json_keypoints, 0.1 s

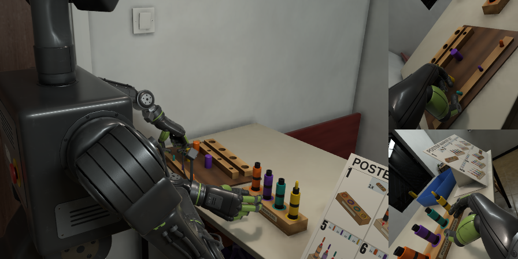R 505 35 844, 96 8 -28, 8 -100 0, 33, tips 15 23 124, 24 70 125, 6 71 125, -10 40 66, -22 39 59. L 508 460 803, 0 0 -100, -91 42 -1, 8, tips 18 -31 106, 18 -63 108, 6 -44 74, -10 -40 66, -22 -39 59. Base. Camera -148 -699 1405, 50 79 -36, 85 -53 2
{"right": {"points": [389.8, 25.3, 877.6, 502.6, 60.9, 844.5, 506.8, 8.4, 844.3], "thumb": [15.0, 22.8, 123.8], "index": [23.9, 70.1, 124.8], "middle": [6.5, 70.9, 125.0], "ring": [-9.7, 40.0, 66.0], "little": [-21.7, 38.6, 59.5]}, "left": {"points": [507.6, 460.8, 923.1, 495.6, 466.3, 803.0, 520.7, 454.6, 803.2], "thumb": [17.5, -30.9, 106.1], "index": [17.7, -63.3, 107.7], "middle": [6.4, -43.6, 74.0], "ring": [-9.5, -40.4, 66.1], "little": [-21.5, -39.4, 59.2]}, "base": [0.0, 0.0, 0.000]}

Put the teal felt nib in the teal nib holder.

{"right": {"points": [389.7, 25.6, 877.3, 502.6, 61.2, 844.3, 506.8, 8.7, 844.1], "thumb": [14.9, 22.9, 123.8], "index": [24.0, 70.8, 124.8], "middle": [6.4, 71.2, 125.0], "ring": [-9.7, 40.3, 65.4], "little": [-21.6, 38.6, 59.5]}, "left": {"points": [507.7, 461.2, 918.5, 495.8, 466.8, 798.4, 520.6, 455.2, 798.5], "thumb": [17.2, -31.4, 106.9], "index": [17.9, -62.5, 107.8], "middle": [6.3, -43.8, 73.8], "ring": [-9.5, -40.4, 66.2], "little": [-21.3, -39.3, 58.6]}, "base": [-0.2, -0.2, 0.000]}
